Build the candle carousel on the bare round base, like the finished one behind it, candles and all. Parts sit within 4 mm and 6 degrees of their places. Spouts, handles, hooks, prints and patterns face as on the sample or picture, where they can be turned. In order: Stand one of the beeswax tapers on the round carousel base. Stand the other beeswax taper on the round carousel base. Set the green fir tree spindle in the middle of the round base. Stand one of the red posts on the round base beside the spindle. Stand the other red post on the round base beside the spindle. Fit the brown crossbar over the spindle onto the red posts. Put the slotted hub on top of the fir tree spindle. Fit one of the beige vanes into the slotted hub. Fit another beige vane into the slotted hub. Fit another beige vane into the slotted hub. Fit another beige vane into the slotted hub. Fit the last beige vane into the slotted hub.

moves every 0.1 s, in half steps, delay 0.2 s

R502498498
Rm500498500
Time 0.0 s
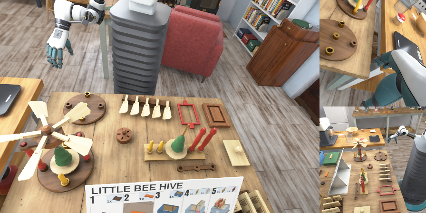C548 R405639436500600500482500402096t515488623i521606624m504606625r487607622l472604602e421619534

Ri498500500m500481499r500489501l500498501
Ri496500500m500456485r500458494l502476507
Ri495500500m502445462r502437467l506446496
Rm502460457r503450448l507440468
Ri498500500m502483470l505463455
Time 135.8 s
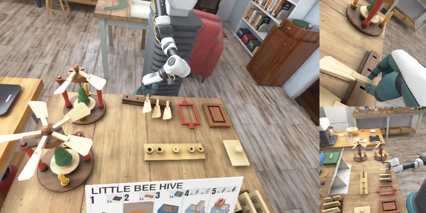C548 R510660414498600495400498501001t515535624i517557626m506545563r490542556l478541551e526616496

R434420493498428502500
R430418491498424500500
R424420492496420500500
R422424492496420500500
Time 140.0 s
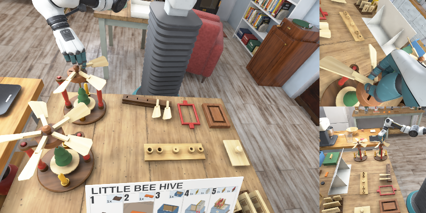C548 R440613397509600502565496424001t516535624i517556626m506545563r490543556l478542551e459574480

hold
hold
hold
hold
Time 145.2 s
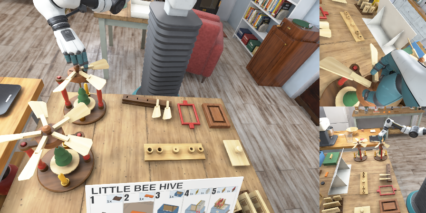C548 R440613397508600500567495426023t515521624i515573626m506544573r490539564l479539559e458576482

R580464512498482500500
R604486518498482500500
R620510521498482498500
R627526523496482496500
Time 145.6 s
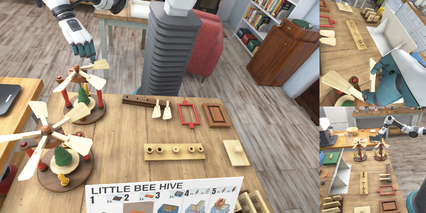C548 R449603398507600500574494432024t515520624i515574626m506544574r490540565l478539559e458578482

R627540523496482498500
R623552523496482500500
R614562522496482500500
R608572522498480500500
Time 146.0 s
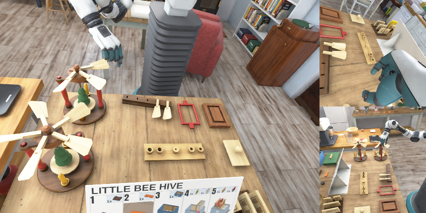C548 R471607402508600498580493441024t515520624i515574626m506544574r490540565l478539559e460591488

R600576522498478502500
R590576522500476502500
R578574522500476502500
R568572521500478502500
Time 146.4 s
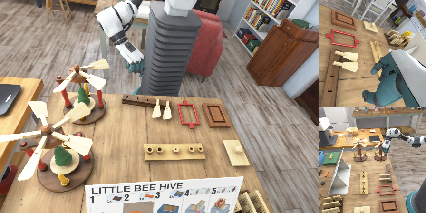C548 R495622406507600497589492454024t515520624i515574626m506544574r490540565l478539559e470604490

R562570519500478504500
R558570519500476504500
R558570517500476506500
R558572517500476506500
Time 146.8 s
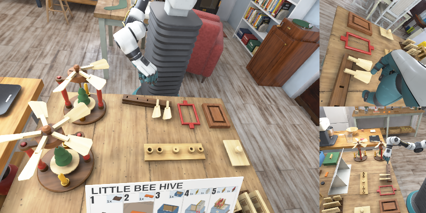C548 R510638410506600499595494469024t515520624i515574626m506544574r490540565l478539559e483611492

R554568513500478506500
R548560511500480504500
R538546509500484504500
R526532507500488502500
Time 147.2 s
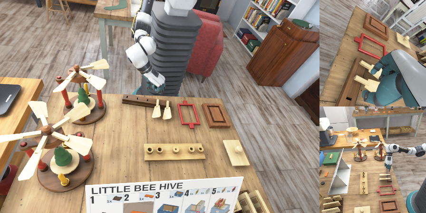C548 R521653413502600500599498485024t515520624i515574626m506544574r490540565l478539559e495615492

R514518504498492502500
hold
hold
hold
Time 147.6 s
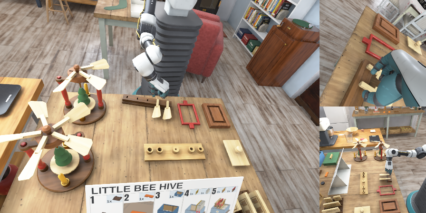C548 R526661414500600500600500494024t515520624i515574626m506544574r490540565l478539559e501615491

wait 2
R498498500
hold
R498496500
hold
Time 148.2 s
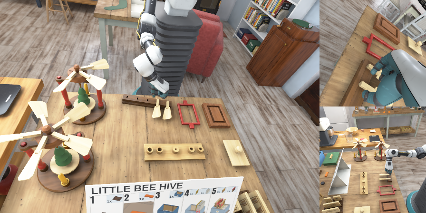C548 R526661414500600500600500495024t515520624i515574626m506544574r490540565l478539559e501615491

hold
hold
R502506502t500505500i500494500
R504518502
R504526502t500505500i500494500
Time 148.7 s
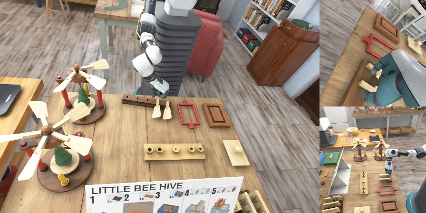C548 R526661414500600500600500495024t515520624i515574626m506544574r490540565l478539559e501615491

R502526502t500504500i500494500
R500520502500502500500t500504500i500494500
R500512504t500504500i500493500
R502504504500500500500t500505500i501493500
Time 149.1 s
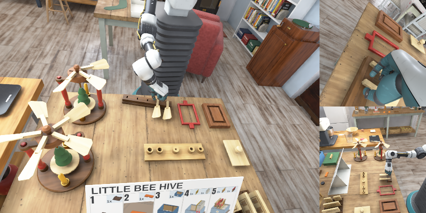C548 R526667414500600500600500495014t515526624i515566626m506544574r490540565l478539559e502614491

Rt500505500i501493500
Rt500505500i501493500
Rt500505500i501493500
Rt500501500i500496499
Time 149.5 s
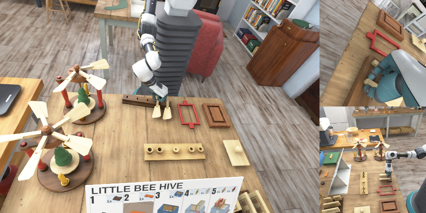C548 R526668414500600500600500494004t515532625i516558626m506544574r490540565l478539559e502614491

Rt500506498i501492497m500500499l501500499
R500496502498502500500t501511496i502490495m500500497r500500497l501500497
R500496502496504500500t501515495i502490496
R500488504494506500500m500500497r500500497l501500497
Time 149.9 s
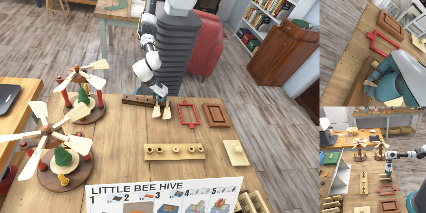C548 R527668414500600500600500494003t515531625i516553626m506544574r490540565l479539559e502614491

R500478506492508500500t501512496i501488495m500500497r500500497l501500498
R500470506m500500497l500500498
R502466504m500500497r500500497l500500498
R502476502
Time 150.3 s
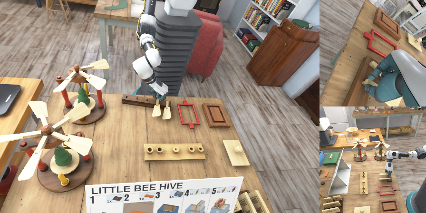C548 R526666414500600496599499490001t515533624i516555626m506544570r490540561l479539555e501617494

Rt502511497m500500497r500501497l500501498
hold
Rm500500497l500501498
hold
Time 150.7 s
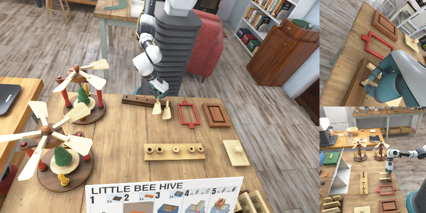C548 R526663414500600495599499490001t515533624i516555626m507544567r490540559l479540553e500618495

R498490502498502500500t502514496i503486495m500501498r500501499l500501499
R492480502498506500500m500501498
R482464502496510500500r500501499
R470448505496516502500i501485494r499501499
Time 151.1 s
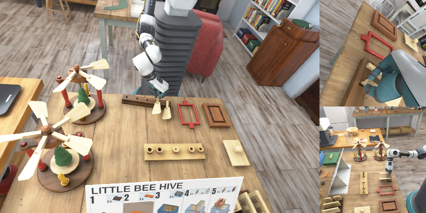C548 R526662414500600495599499489002t515533624i516555626m507544564r490541557l478541551e500618495

R458430505494522502500r499502499
R450416505494526504500
R444410505494530504500
R442408505494530504500
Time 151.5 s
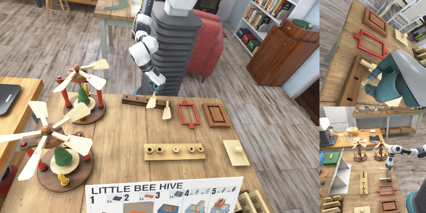C548 R519651414499600491597499477002t515533624i516555626m507545563r490543556l478542551e494619498

R440408505496532504500
R440408503498530502500
R438410503498530502500
R436410501498530502500
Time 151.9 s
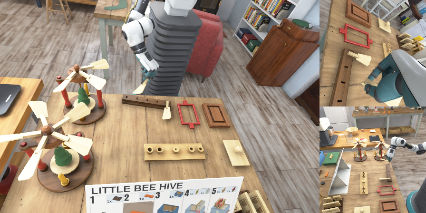C548 R507633415494599489590501456002t515533624i516555626m507545563r490543556l478542551e481617500

R432412499500532500500
R424414494502532500500
R414418488502532498500
R404424480500532498500
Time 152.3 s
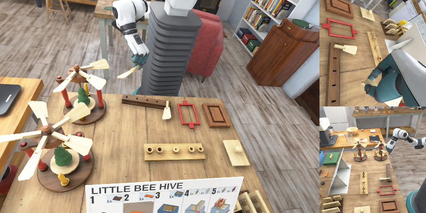C548 R493616414491599490579501438002t515533624i516555626m507545563r490543556l478542551e467609499

R393432472500534498500
R385444468500534500500
R381456464500536498500
R377468463500538498500
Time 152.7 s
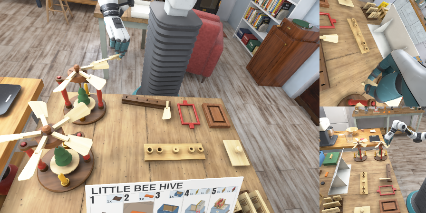C548 R473602409491599493562501422002t515533624i516555626m507545563r490543556l478542551e453596498

R375480463500540498500
R377492463498540498500
R389506464498540500500
R409522468500538502500
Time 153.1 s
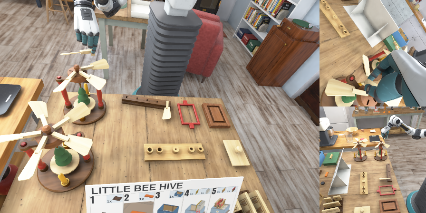C548 R448597401491600496540500408002t515533624i516555626m507545563r490543556l478542551e450587494

R439538471502534502500
R468548477502528502500
R490546482502520502500
R502536490502514504500
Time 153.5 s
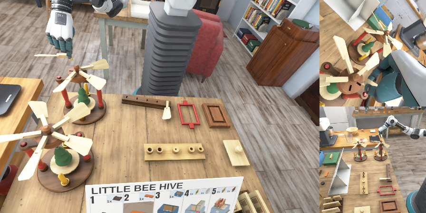C548 R431602394492600499516500401002t515533624i516555626m507545563r490543556l478542551e454584488

R506520494
R506508500500504502500
hold
hold
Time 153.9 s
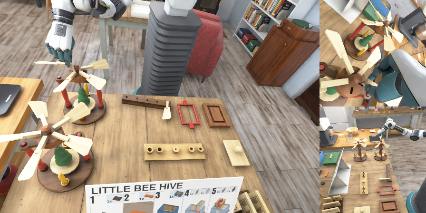C548 R430609392490600501507502400002t515533624i516555626m507545563r490543556l478542551e458586486

hold
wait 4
R502498506500500496500
R500504506498500494500
R498510506498500494500
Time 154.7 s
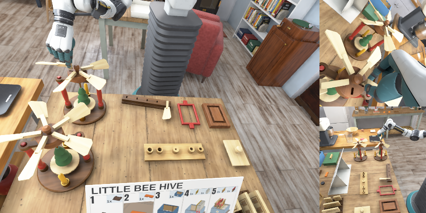C548 R430609392490600501506502400002t515533624i516555626m507545563r490543556l478542551e459586486

R498512504
R500510504500500498500
R502506502
R504502504
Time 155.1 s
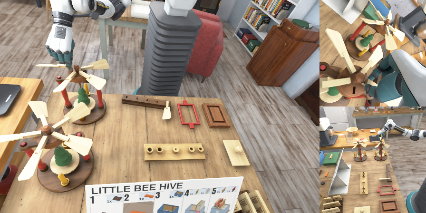C548 R430612392494600500507501400002t515533624i516555626m507545563r490543556l478542551e457587487

hold
R502500504
hold
hold
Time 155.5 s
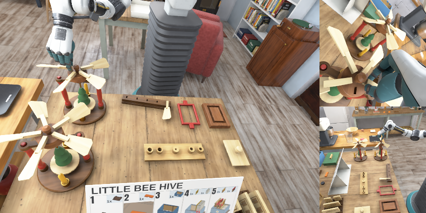C548 R430613392494600500507501400002t515533624i516555626m507545563r490543556l478542551e457587487

R502502502
R502506502500500498500t503516494i503484493
R502514504t503517494i503483493
R502518504500500496500
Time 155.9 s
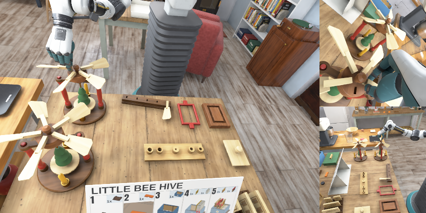C548 R430613392494600500506501400002t515533624i516555626m507545563r490543556l478542551e457587487

R504518504
R504516502
R504512502500500498500
hold
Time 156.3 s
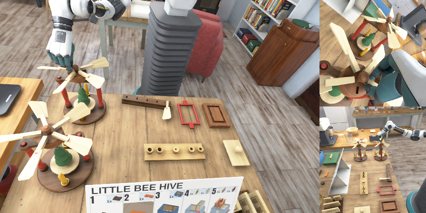C548 R430616392496600500506500400001t515534624i516555626m507545563r490543556l478542551e457587488

R502502504
R502496504
hold
R504496502
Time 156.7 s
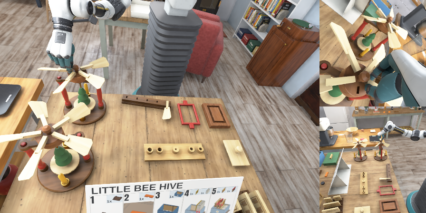C548 R430616392497600500506500400001t515534624i516555626m507545563r490543556l478542551e457587488

hold
hold
hold
R502500504498500496500
R502502504498500492500
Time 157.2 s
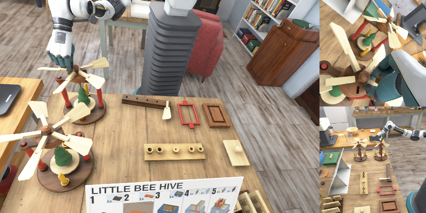C548 R430616392497600500506500400001t515534624i516555626m507545563r490543556l478542551e457587488

R500504506498500490500
R500506504498500492500
R500508504498500494500
R502506504
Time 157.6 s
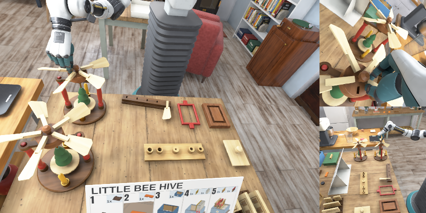C548 R430616392502600499506499400001t515534624i516555626m507545563r490543556l478542551e456587488

R504500504
R504496502
R502496502
R502496502
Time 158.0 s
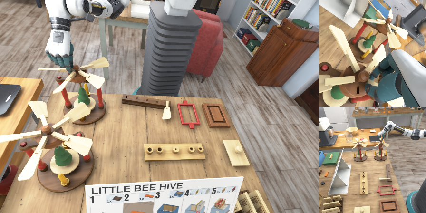C548 R430616392504600498506498400001t515534624i516555626m507545563r490543556l478542551e455587489

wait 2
Rt501508498i501491497
R502494504t499500500i500499500
Rt500498500i500502500
R502492504t500496500i499504500
Rt501494500i499509499m500500502r500499502l500499501
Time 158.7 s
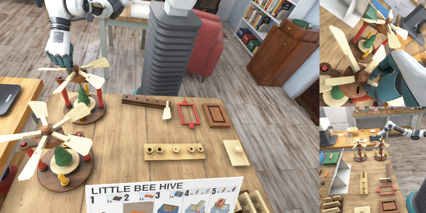C548 R430616392504600498506498400003t515533624i516556626m507545563r490543556l478542551e455586489

Rt500494500i499509499m500497504r501496503l500499504
Rt500499500i499505499m500500505r500499505l500499503
Rt500502500i500501500m500498505r500499503l501499505
Rm500500507r500501505
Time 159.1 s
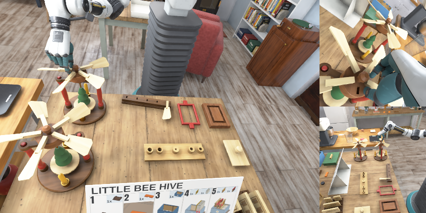C548 R430616392504600498506498400013t515526624i515565625m507543566r490540558l478540554e455586489

R502490502t500492500i500508500l501499504
R502482502r500501503
R504466504500496500500m499501502r500500502
R508446506500488500500l500500501
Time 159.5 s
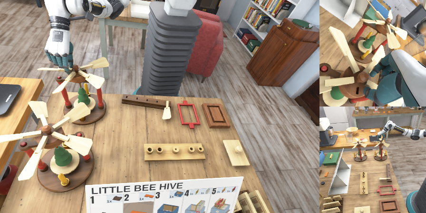C548 R430615392504600498506498400013t515527624i515567625m507543572r490541563l479539558e455586489

R520434508500480500500r500499501
R540432509502472500500r500499501
R568448513500466500500
R596468516500464502500
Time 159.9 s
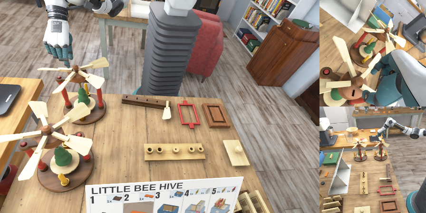C548 R432605392504600499516498401024t515520624i515574625m506544574r490541565l478539560e455582487

R616494518500462502500
R628512513498460502500
R630528511498460500500
R632538513498462500500
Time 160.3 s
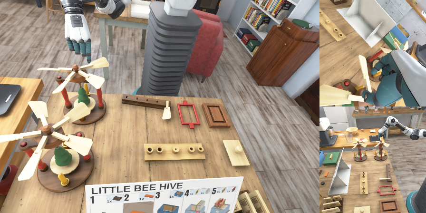C548 R451601395503600500540498409024t515520624i515574625m506544574r490540566l478539560e457585486

R626546515498464500500
R624554517498464500500
R620560521500464500500
R616562522502466500500
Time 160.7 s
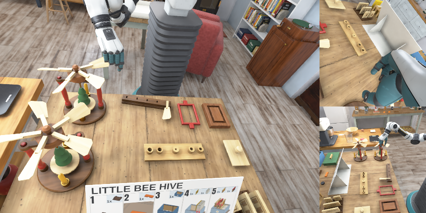C548 R477609398502600498563498422024t515520624i515574625m506544574r490540566l478539560e464594487

R613562524500466500500
R604560522500466500500
R595560524500468500500
R582560522500470500500
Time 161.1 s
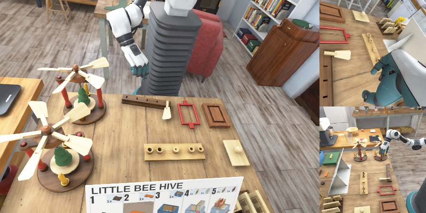C548 R500622402502600499580498440024t515520624i515574625m506544574r490540566l478539560e477604487

R574562522500470500500
R568562521500470500500
R566562523500472500500
R566564523500472502500
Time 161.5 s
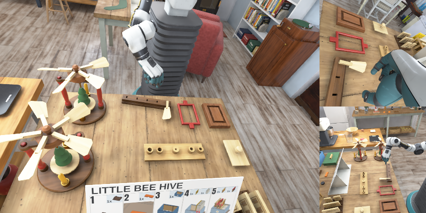C548 R514633406502600500590498456024t515520624i515574625m506544574r490540566l478539560e490611489

R566564521500472502500
R566564521500472502500
R560560519500474500500
R554554517500476500500
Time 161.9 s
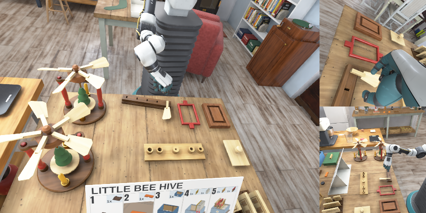C548 R529649410501600500597499477024t515520624i515574625m506544574r490540566l478539560e501614490

R542542511498480502500
R530528509498486502500
R518514506498492500500
R506504504
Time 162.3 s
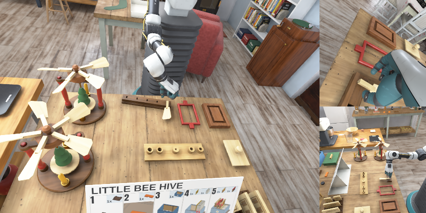C548 R539660413500600500600500492024t515520624i515574625m506544574r490540566l478539560e509614490

hold
hold
hold
hold
R500496500
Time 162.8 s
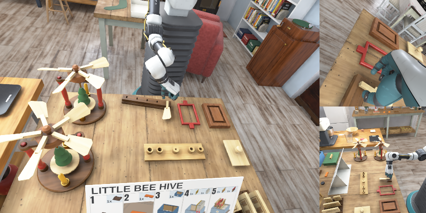C548 R540661413501600500600499495024t515520624i515574625m506544574r490540566l478539560e511614490

hold
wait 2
R502508504t500505500i500496500
R502518504
R502528504502500502500i500496500
